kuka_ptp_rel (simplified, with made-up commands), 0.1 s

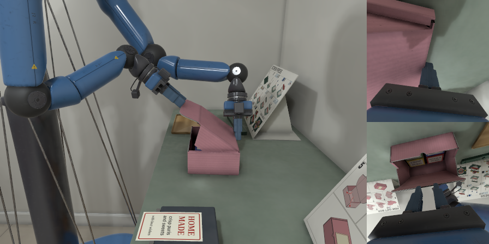R joints -56 -13 124 -40 -80 53, 397 0 204, 76 -1 -64, 2 100 0, 30. L joints -13 29 57 21 -82 -80, 593 14 74, 1 -37 -93, 100 -1 2, 0. Torso joints 819. Base. Camera 464 -836 401, -7 95 -31, 100 7 -1

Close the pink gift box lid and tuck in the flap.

R: PTP_REL {A1 0.00, A2 -0.28, A3 -1.42, A4 -0.29, A5 1.31, A6 1.15}
R: GRIP(30.0)
L: PTP_REL {A1 -0.12, A2 -1.48, A3 2.43, A4 -0.31, A5 0.94, A6 -0.33}
